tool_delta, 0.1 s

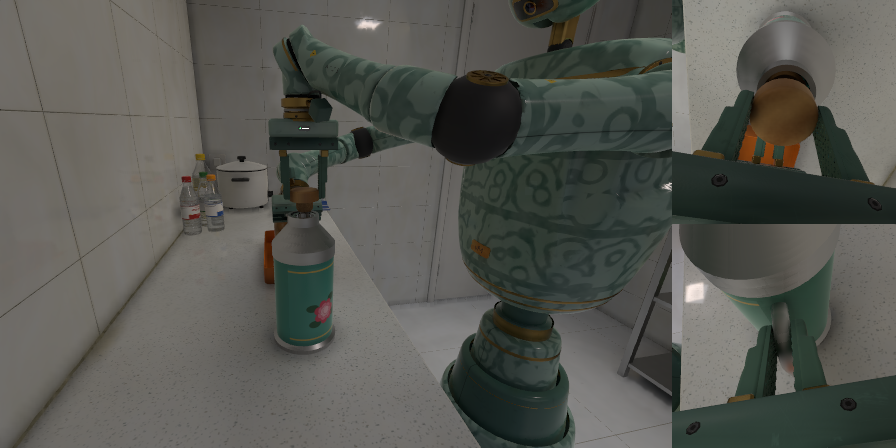R -72 252 622, 15 66 -74, -98 0 -20, 14. L -53 117 539, 0 100 -1, -99 0 -17, 49. Base. Camera 412, 1 31 95, 100 -2 0

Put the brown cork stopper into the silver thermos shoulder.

R500500500500500500486 L501502516500500500490 B500500500
